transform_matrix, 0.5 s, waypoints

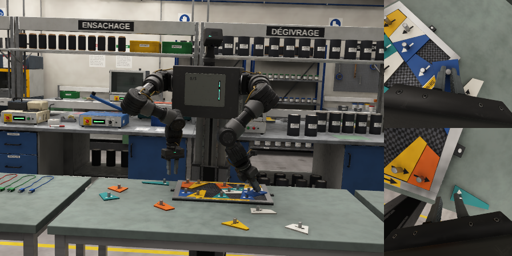R 263 -122 66, 0 0 -100, 74 -67 0, 28. L 432 322 76, -40 42 -81, 72 69 1, 12. Base. Camera 2239 487 581, -96 -25 -14, -26 97 4
right matrix: 0.672 0.740 0.002 0.263 0.740 -0.672 0.005 -0.122 0.004 -0.002 -1.000 0.066; gripper: 0.028
left matrix: -0.566 0.721 -0.399 0.432 0.583 0.693 0.425 0.322 0.583 0.008 -0.812 0.076; gripper: 0.012
base: 0.000 0.000 0.000

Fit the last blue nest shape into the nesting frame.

right matrix: 0.597 0.802 0.000 0.268 0.802 -0.597 0.005 -0.157 0.004 -0.003 -1.000 0.065
left matrix: -0.802 0.145 -0.580 0.356 0.121 0.989 0.081 0.325 0.585 -0.005 -0.811 0.074; gripper: 0.000
